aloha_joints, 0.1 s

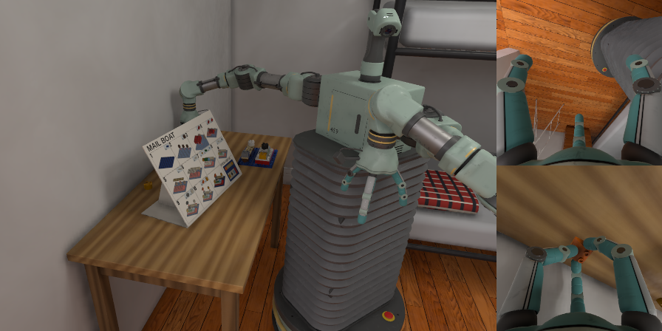R joints 89 82 -113 49 131 -86 -61, 322 -753 53, 0 0 -100, 63 78 0, 20, tips 0 -11 141, 20 4 145, -22 6 145. L joints 86 64 -55 140 -124 144 -67, 300 285 258, 0 0 -100, 0 -100 0, 142, tips 0 82 147, 71 -41 147, -71 -41 147. Torso joints 255. Base. Camera 943 751 714, -48 -76 -44, -85 53 2
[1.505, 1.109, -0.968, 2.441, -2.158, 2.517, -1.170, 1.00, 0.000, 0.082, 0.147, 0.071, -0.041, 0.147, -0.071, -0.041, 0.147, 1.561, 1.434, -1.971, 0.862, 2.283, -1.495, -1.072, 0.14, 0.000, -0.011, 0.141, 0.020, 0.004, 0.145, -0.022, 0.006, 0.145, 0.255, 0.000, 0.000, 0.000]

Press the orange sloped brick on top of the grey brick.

[1.505, 1.109, -0.967, 2.442, -2.158, 2.517, -1.170, 1.00, 0.000, 0.082, 0.147, 0.071, -0.041, 0.147, -0.071, -0.041, 0.147, 1.734, 1.562, -1.863, 1.102, 2.174, -1.751, -1.050, 0.04, 0.000, -0.009, 0.141, -0.004, 0.002, 0.134, 0.003, 0.001, 0.133, 0.255, 0.000, 0.000, 0.000]
